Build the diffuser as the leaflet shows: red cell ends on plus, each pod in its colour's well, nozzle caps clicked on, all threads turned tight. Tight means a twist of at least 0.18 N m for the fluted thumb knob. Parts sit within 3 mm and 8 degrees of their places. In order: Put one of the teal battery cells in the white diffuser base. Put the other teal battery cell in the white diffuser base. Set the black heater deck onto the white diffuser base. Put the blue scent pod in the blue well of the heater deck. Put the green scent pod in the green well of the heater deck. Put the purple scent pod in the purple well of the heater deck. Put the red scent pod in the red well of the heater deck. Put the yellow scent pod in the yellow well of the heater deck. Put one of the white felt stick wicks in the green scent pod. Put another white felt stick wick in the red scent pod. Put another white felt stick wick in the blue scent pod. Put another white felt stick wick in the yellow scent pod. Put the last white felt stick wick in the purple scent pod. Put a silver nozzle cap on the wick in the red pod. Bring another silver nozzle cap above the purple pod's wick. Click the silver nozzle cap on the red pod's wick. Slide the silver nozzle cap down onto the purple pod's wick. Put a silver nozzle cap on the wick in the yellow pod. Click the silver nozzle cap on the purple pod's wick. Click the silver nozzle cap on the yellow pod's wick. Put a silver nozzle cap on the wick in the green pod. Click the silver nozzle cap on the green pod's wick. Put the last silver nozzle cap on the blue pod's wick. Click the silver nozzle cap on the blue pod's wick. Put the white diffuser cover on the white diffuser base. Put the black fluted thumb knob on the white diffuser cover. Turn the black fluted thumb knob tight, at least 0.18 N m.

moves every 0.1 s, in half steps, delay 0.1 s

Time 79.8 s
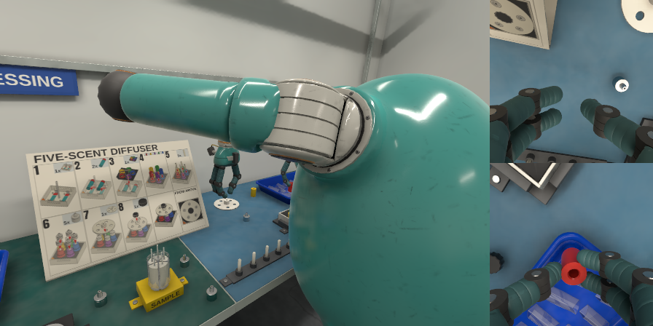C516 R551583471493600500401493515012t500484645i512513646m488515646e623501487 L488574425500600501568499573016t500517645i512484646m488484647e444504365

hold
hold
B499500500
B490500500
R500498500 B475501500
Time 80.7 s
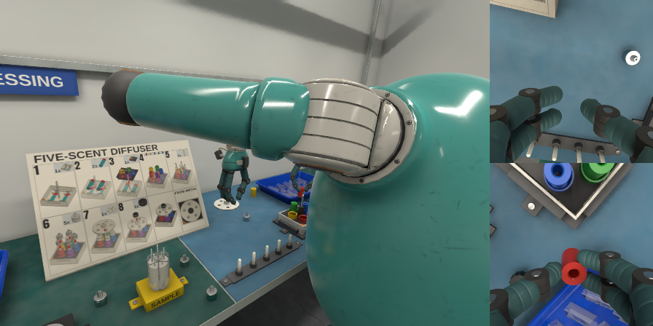C516 R561583457493600500401493515012t500485645i512513646m488515646e635501472 L498574411499600501568499573016t500517645i512484646m488484647e455504350

B487501500
hold
hold
hold
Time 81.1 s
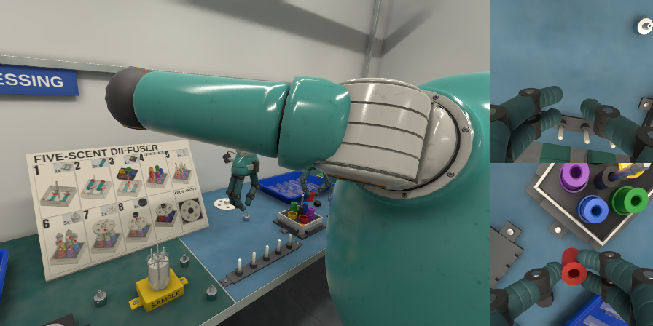C516 R564584453493600500401493515012t500485645i512513646m488515646e636501469 L501575407500600501568499573016t500517645i512484646m488484647e457504347

hold
hold
hold
hold
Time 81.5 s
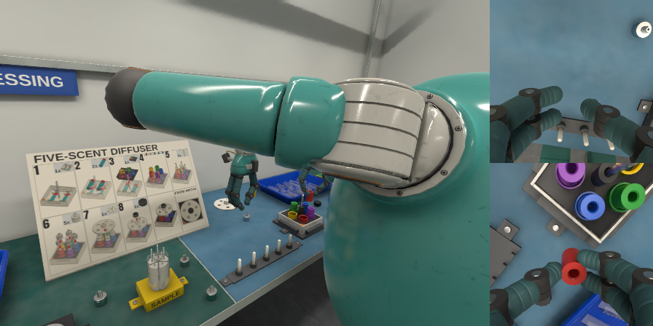C516 R564583453493600500401493515012t500485645i512513646m488515646e636501469 L501574407500600501568499573016t500517645i512484646m488484647e457504347

R495468490
R490436473
R481422454
R472426434
